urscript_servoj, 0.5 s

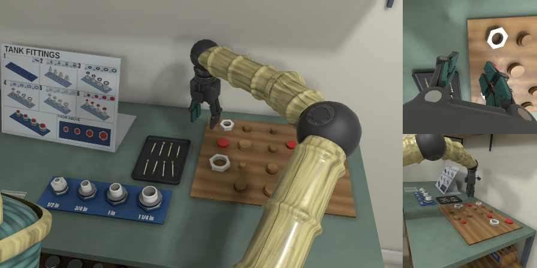R joints 115 26 59 75 -62 -78 61, 897 -133 83, 0 1 -100, -35 -94 -1, 57. Torso joints 510. Base. Camera -39 -262 869, 73 11 -67, 14 -99 -1
servoj([2.0040, 0.4469, 1.0363, 1.3070, -1.0902, -1.3700, 1.0659])
rq_move(125)
set_torso([0.510])
set_base([0.000, 0.000, 0.0000])

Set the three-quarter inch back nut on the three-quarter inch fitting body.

servoj([1.9350, 0.4535, 1.0244, 1.1472, -1.1106, -1.3774, 0.8919])
